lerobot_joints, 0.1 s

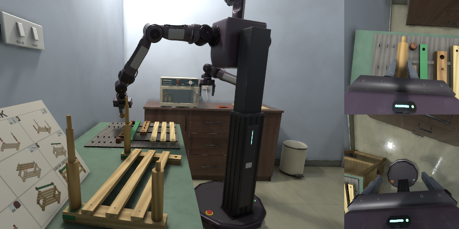R joints 3 0 -36 112 5 -114 32, 375 -13 209, 0 0 -100, 0 -100 0, 110. L joints -10 91 -60 68 6 31 -108, 291 656 93, 42 -15 -89, -38 -93 -3, 27. Torso joints 852. Base. Camera -999 842 367, 91 -37 -21, -37 -93 3
{"right_j1.pos": 2.6, "right_j2.pos": 0.4, "right_j3.pos": -36.4, "right_j4.pos": 111.6, "right_j5.pos": 4.7, "right_j6.pos": -113.6, "right_j7.pos": 32.1, "right_grip.pos": 100, "left_j1.pos": -9.6, "left_j2.pos": 91.5, "left_j3.pos": -59.9, "left_j4.pos": 68.4, "left_j5.pos": 5.8, "left_j6.pos": 31.0, "left_j7.pos": -107.8, "left_grip.pos": 24, "t1.pos": 852.0, "forward.pos": 0.0, "left.pos": 0.0, "turn_left.pos": 0.0}

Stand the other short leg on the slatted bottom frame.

{"right_j1.pos": 2.6, "right_j2.pos": 0.4, "right_j3.pos": -36.4, "right_j4.pos": 111.6, "right_j5.pos": 4.7, "right_j6.pos": -113.5, "right_j7.pos": 32.0, "right_grip.pos": 100, "left_j1.pos": -13.5, "left_j2.pos": 102.9, "left_j3.pos": -65.8, "left_j4.pos": 81.6, "left_j5.pos": 10.6, "left_j6.pos": 24.3, "left_j7.pos": -105.3, "left_grip.pos": 1, "t1.pos": 851.9, "forward.pos": 0.0, "left.pos": 0.0, "turn_left.pos": 0.0}
